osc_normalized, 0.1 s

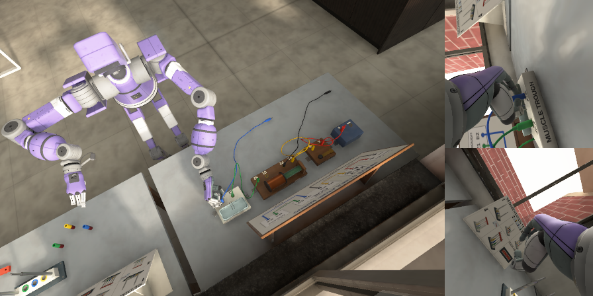R 546 -364 243, 50 -41 -77, 87 16 47, 13, tips 17 27 107, 17 67 108, 6 43 74, -10 40 66. L 768 150 42, 72 50 -48, -58 81 -1, 0, tips 16 -37 105, 18 -58 108, 7 -45 63, -10 -43 56. Base. Camera 1081 123 1158, -45 12 -88, 46 88 -12

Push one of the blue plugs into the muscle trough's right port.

[0.000, 0.000, 0.000, 0.000, 0.000, 0.000, 0.73, 0.000, 0.000, 0.000, 0.000, 0.000, 0.000, 0.000, 0.000, 0.000, 0.000, 0.000, 0.000, 0.000, -0.002, 0.012, 0.000, 0.000, 0.000, 0.99, 0.000, 0.000, 0.000, 0.000, 0.000, 0.000, 0.000, 0.000, 0.000, 0.000, 0.000, 0.000, 0.000, 0.000, 0.000]
